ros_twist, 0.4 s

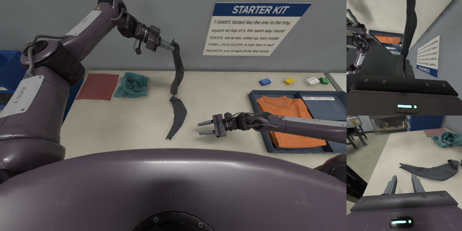R 340 -152 116, -1 90 -44, 100 1 0, 40. L 674 5 355, 0 -89 -45, 100 1 -2, 4. Base. Head 0 63. Camera 120 -2 713, 45 0 -89, 0 -100 0

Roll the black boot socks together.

right_twist: {linear: {x: 0.000, y: 0.000, z: 0.000}, angular: {x: 0.00, y: 0.00, z: 0.00}}
right_gripper: {position: 0.040}
left_twist: {linear: {x: -0.101, y: -0.011, z: -0.075}, angular: {x: 0.04, y: -0.01, z: 0.01}}
left_gripper: {position: 0.006}
cmd_vel: {linear: {x: 0.000, y: 0.000}, angular: {z: 0.000}}
head: {pan: 0.00, tilt: 0.00}
